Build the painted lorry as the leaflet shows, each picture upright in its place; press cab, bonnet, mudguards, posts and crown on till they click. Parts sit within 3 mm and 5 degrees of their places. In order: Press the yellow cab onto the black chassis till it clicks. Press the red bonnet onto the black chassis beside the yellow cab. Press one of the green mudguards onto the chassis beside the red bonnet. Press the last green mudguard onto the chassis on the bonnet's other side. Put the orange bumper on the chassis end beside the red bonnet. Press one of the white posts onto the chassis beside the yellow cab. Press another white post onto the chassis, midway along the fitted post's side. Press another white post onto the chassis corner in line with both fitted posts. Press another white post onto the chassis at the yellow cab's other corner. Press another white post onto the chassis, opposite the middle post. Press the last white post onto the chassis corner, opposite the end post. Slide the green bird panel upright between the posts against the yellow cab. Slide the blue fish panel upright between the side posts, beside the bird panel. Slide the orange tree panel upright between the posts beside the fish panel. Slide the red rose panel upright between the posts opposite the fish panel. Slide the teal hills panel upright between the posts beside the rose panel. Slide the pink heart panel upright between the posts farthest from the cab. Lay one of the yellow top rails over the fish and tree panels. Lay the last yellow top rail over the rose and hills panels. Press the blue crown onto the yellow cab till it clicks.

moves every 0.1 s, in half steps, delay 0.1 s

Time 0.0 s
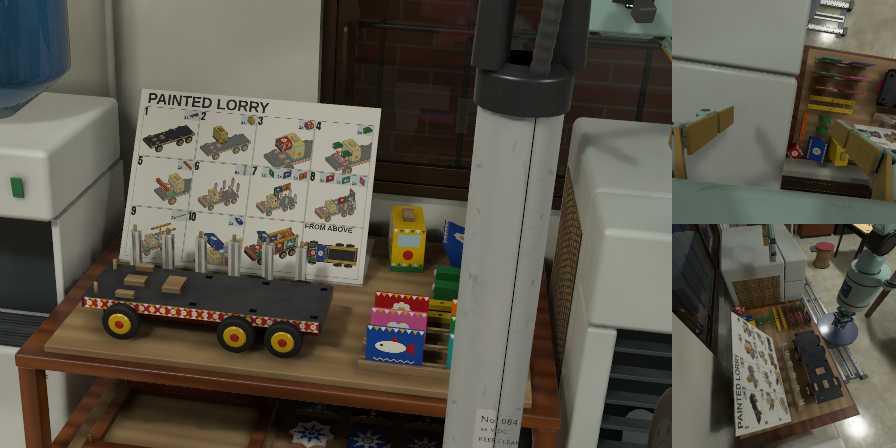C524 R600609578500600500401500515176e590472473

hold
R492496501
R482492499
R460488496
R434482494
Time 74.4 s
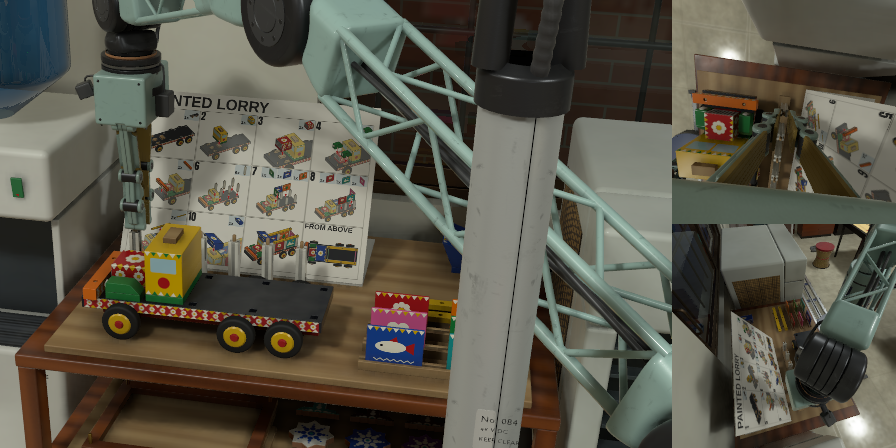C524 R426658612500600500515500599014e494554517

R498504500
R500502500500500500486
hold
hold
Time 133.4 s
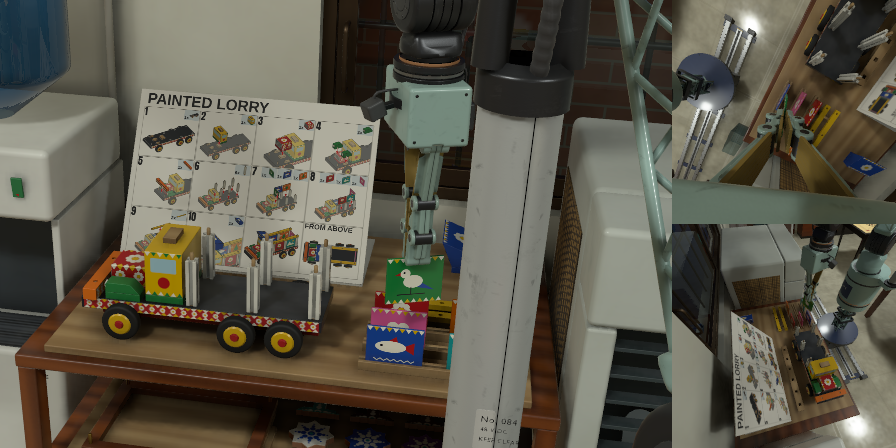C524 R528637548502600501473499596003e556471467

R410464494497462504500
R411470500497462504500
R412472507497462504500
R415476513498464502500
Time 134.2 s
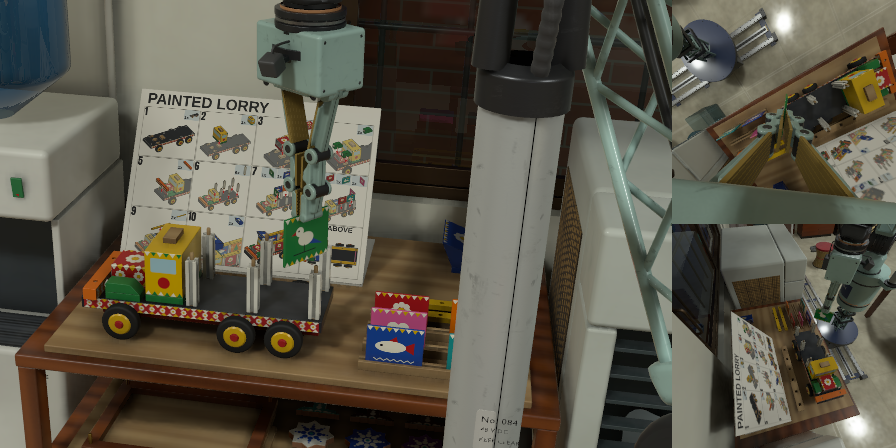C524 R490625553501600500425501567003e539476468

R421494540502464502500
R422498547502464502500
R423502553501464504500
R423504555501462504500
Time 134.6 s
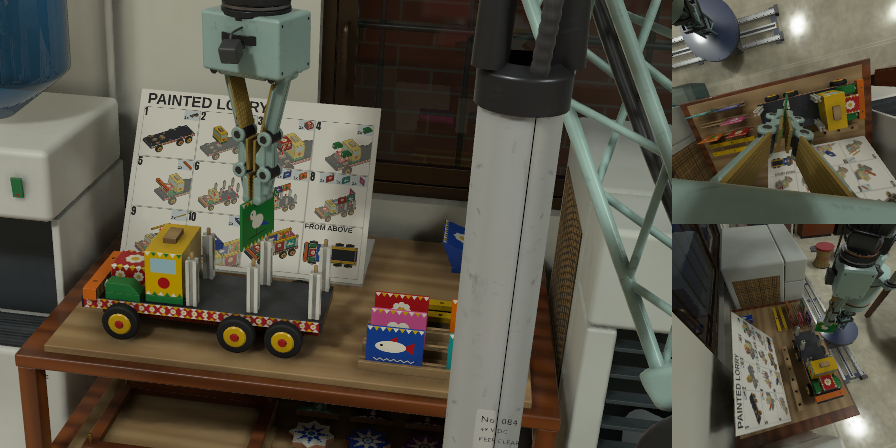C524 R473624563501600499410502544003e529484476

R425504555502464502500
R429504552502466502500
R443512542504472503500
R461524528503482505500
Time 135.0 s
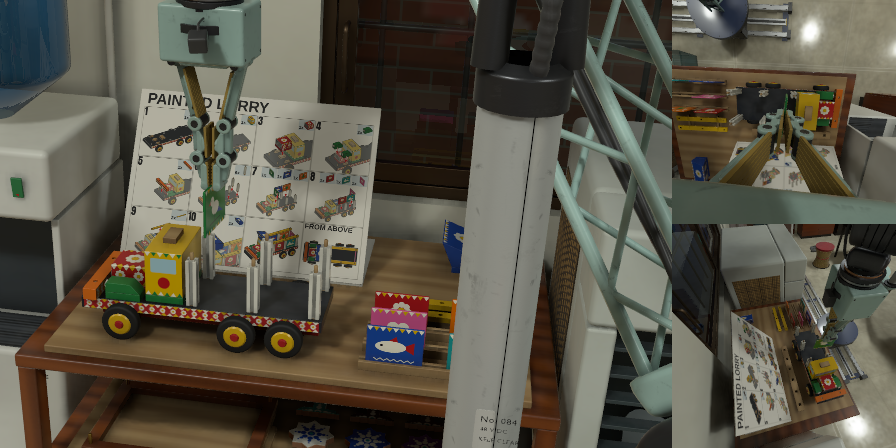C524 R460624573502600499402502522003e521493483

R479528515503490505500
R493522507
R500510502
hold
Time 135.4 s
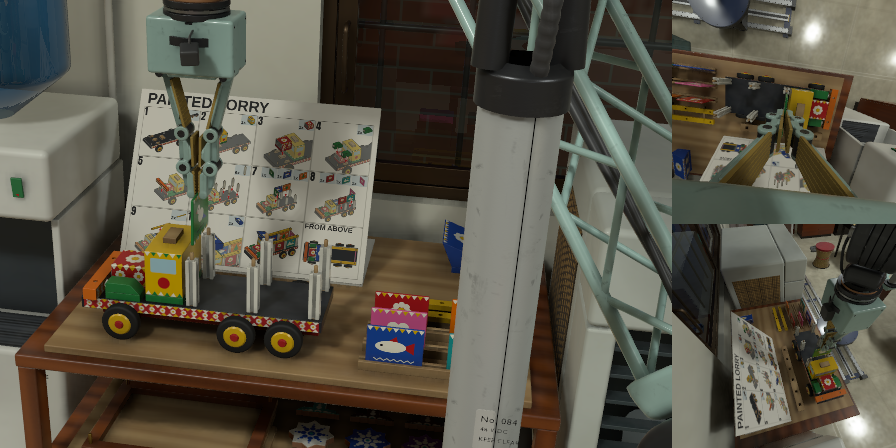C524 R456629576500600500401500515003e518497487

R500502500
hold
R500502500
hold
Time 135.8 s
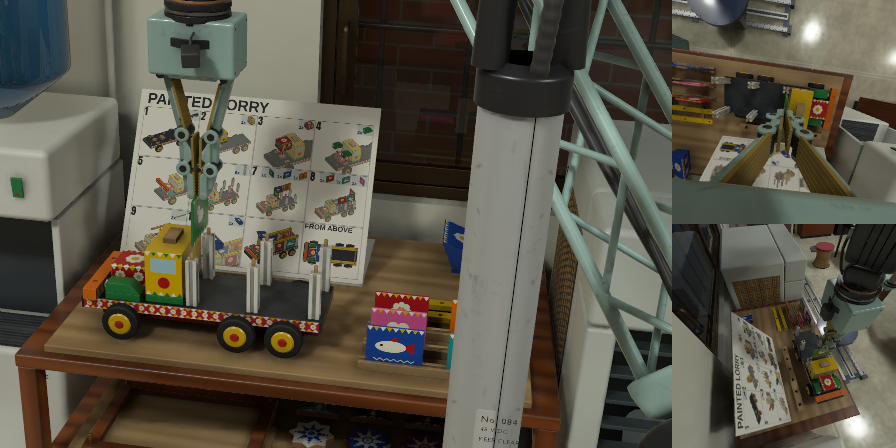C524 R456629576500600500401500515003e518497487

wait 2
R500504498500500498500
R501510496
R501516496
R500518498
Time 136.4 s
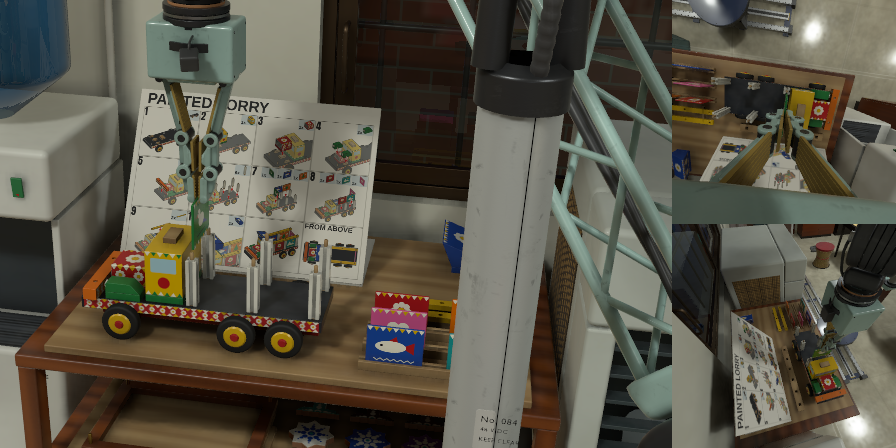C524 R456631575501600500401501515003e517497487

R500516500
R500514500
R502518500
R500526500
